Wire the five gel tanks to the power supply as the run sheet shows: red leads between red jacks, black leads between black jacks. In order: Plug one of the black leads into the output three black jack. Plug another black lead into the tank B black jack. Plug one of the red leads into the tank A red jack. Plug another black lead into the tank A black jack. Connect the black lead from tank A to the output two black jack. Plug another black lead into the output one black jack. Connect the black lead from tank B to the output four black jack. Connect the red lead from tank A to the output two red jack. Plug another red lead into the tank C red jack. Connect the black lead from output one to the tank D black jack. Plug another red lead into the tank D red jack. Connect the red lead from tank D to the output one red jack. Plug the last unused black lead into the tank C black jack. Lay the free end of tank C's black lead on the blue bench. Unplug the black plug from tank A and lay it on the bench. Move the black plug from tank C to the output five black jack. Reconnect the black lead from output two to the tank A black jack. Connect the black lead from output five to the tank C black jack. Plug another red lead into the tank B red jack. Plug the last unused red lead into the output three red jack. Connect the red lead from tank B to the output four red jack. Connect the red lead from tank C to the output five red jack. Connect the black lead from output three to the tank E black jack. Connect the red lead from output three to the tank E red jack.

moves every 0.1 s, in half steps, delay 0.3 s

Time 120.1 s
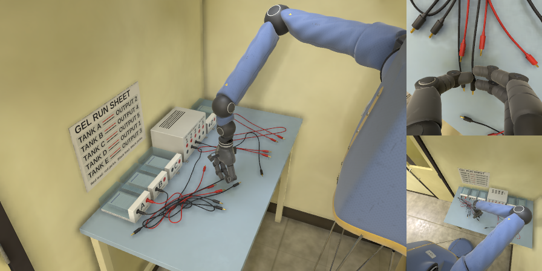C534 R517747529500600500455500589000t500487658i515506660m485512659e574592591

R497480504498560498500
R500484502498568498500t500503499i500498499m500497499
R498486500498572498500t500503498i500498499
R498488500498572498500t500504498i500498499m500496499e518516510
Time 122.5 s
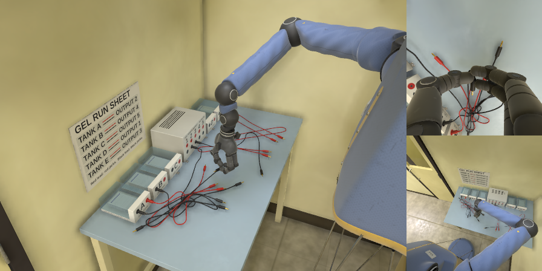C534 R514735533491600504558508419000t500488659i515502659m485512660e592607600

R496488501502572500500i500500499e466468487
R494488501502558500500t500503498m500498500e470468488
R500494498502528500500
hold
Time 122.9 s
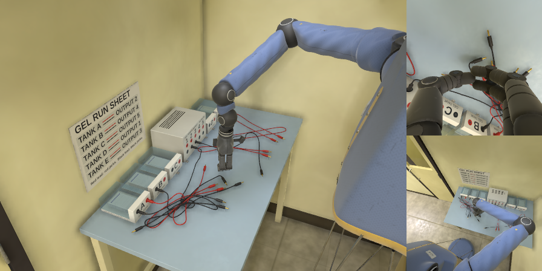C534 R514733534494599509506509401000t500491657i515502659m485507658e587606598

hold
R500498498500500500500t500501500i500500501m500501501
Rt500499501i500501501m500502501
R501498496500496500500m500502501
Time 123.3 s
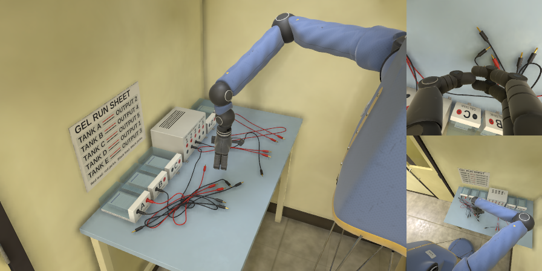C534 R513732534496599511479510403000t500491657i515504658m485506658e583602596

R505508497500478500500t500497500i500504501m500504501
R509518498500460500500t500493501i500510501m500508501
R509516496498442498500t500490501i500513501m500511501
R507512497498430498500i500511500e518496510
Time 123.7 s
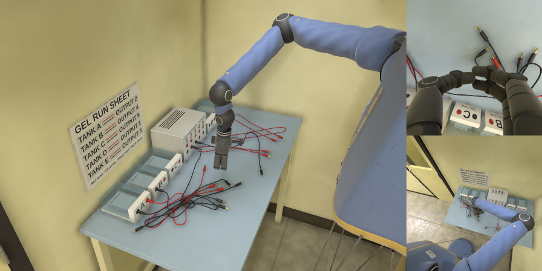C534 R513732534496599511481510402000t500490658i515504659m485507659e583602596

R506510499500426500500i500506500e517490508
R505508497500426500500e520494510
R505506497498424498500e520496510
R504506499498424498500
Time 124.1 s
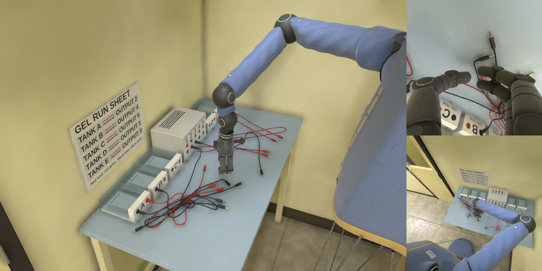C534 R514736534494599508522510403013t500481659i515516660m485517660e586602598

R502508498500426498500e509490506
R502508498500426498500e504488503
R503506496500426498500e504490503
R505508497502426500500
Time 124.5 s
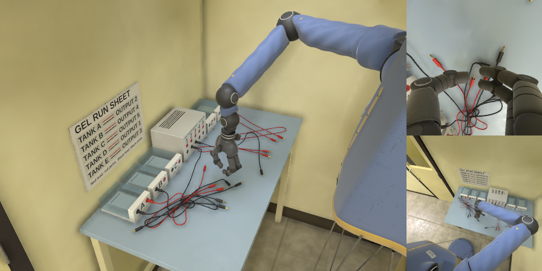C534 R515738534492600503573508432017t500480659i515519660m485519660e589601599

R505508497502426500500e498488500
R505508497502424498500
R503508496502424498500
R505512497502428498500
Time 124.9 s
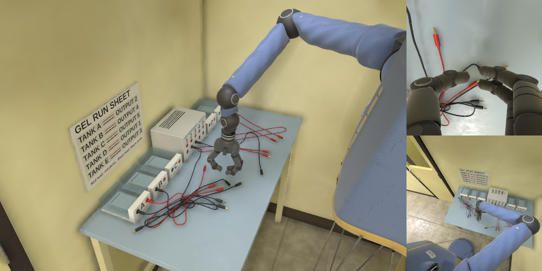C534 R516741534492600500598508482017t500480659i515519660m485519660e588598599

R504516499500444500500e504514501
R502518498500462500500e513534505
R502512498500480500500e511528504
hold
